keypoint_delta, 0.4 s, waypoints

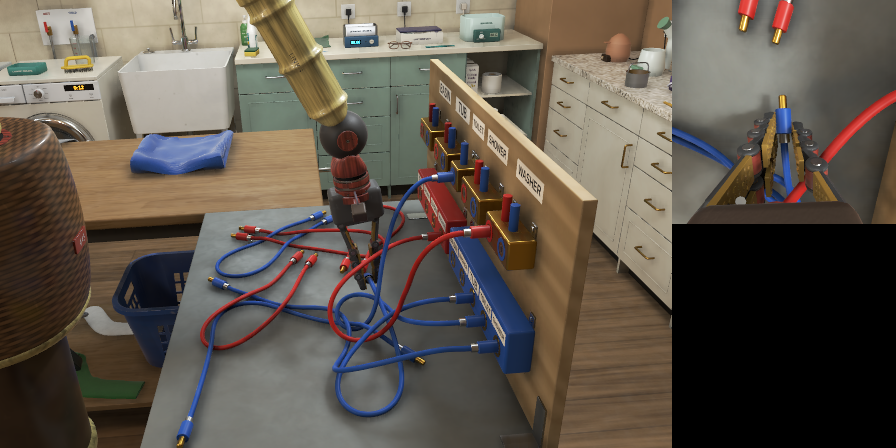R 39 600 1014, 14 99 -1, 98 -13 13, 16. Base. Camera 664, -2 44 90, 100 4 0

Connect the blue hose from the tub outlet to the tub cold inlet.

R484449509514498502483503498 B500500500
